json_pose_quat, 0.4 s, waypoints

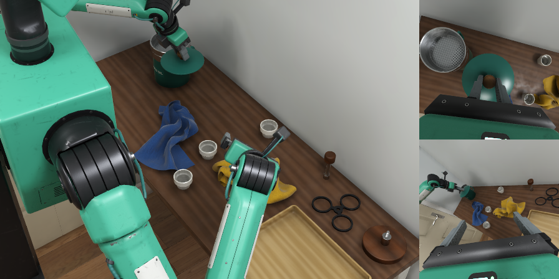R 451 -144 355, 39 75 -54, 64 -64 -43, 110. L 551 425 217, 34 7 -94, 21 -98 0, 29. Base. Camera -89 -986 1386, 33 63 -71, 88 -47 -1
{"right": {"position": [0.451, -0.144, 0.355], "rotation": [0.348, -0.843, -0.240, -0.333], "gripper": 0.110}, "left": {"position": [0.551, 0.425, 0.217], "rotation": [0.019, -0.979, -0.102, -0.174], "gripper": 0.029}, "base": [0.000, 0.000, 0.000]}

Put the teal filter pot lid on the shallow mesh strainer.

{"left": {"position": [0.568, 0.515, 0.225], "rotation": [0.036, -0.965, -0.195, -0.171], "gripper": 0.000}}
